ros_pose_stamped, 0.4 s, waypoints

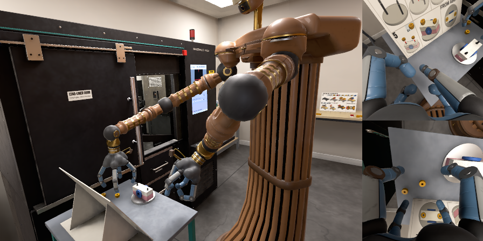R 801 -108 942, 0 0 -100, 4 100 0, 129, tips 0 -74 179, 75 0 179, 0 75 179, -75 0 179. L 566 183 1009, 71 -1 -71, 48 -72 50, 15, tips 0 1 179, 34 0 132, 0 -34 132, -34 0 132. Base. Camera 665 937 1492, -22 -95 -22, -97 23 -5
right_pose: {position: {x: 0.8008, y: -0.1083, z: 0.9416}, orientation: {x: -0.020, y: -1.000, z: -0.002, w: 0.000}}
right_gripper: {position: 0.1293}
right_thumb: {thumb_x: 0.0000, thumb_y: -0.0742, thumb_z: 0.1792}
right_index: {index_x: 0.0747, index_y: -0.0001, index_z: 0.1790}
right_middle: {middle_x: -0.0001, middle_y: 0.0746, middle_z: 0.1791}
right_ring: {ring_x: -0.0746, ring_y: 0.0000, ring_z: 0.1790}
left_pose: {position: {x: 0.5665, y: 0.1826, z: 1.0090}, orientation: {x: 0.858, y: 0.343, z: 0.353, w: 0.149}}
left_gripper: {position: 0.0152}
left_thumb: {thumb_x: 0.0000, thumb_y: 0.0009, thumb_z: 0.1795}
left_index: {index_x: 0.0336, index_y: 0.0000, index_z: 0.1325}
left_middle: {middle_x: -0.0002, middle_y: -0.0339, middle_z: 0.1323}
left_ring: {ring_x: -0.0339, ring_y: 0.0000, ring_z: 0.1323}
base: {forward: 0.0000, left: 0.0000, turn_left: 0.000}

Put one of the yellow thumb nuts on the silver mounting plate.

right_pose: {position: {x: 0.8095, y: -0.1016, z: 0.9218}, orientation: {x: -0.048, y: -0.999, z: 0.001, w: -0.001}}
right_gripper: {position: 0.0911}
right_thumb: {thumb_x: 0.0000, thumb_y: -0.0530, thumb_z: 0.1792}
right_index: {index_x: 0.0546, index_y: -0.0001, index_z: 0.1791}
right_middle: {middle_x: -0.0001, middle_y: 0.0545, middle_z: 0.1791}
right_ring: {ring_x: -0.0540, ring_y: 0.0000, ring_z: 0.1790}
left_pose: {position: {x: 0.5666, y: 0.1830, z: 1.0088}, orientation: {x: 0.857, y: 0.345, z: 0.355, w: 0.145}}
left_thumb: {thumb_x: 0.0000, thumb_y: 0.0007, thumb_z: 0.1790}
left_index: {index_x: 0.0339, index_y: -0.0001, index_z: 0.1323}
left_middle: {middle_x: -0.0002, middle_y: -0.0342, middle_z: 0.1321}
left_ring: {ring_x: -0.0341, ring_y: -0.0001, ring_z: 0.1325}
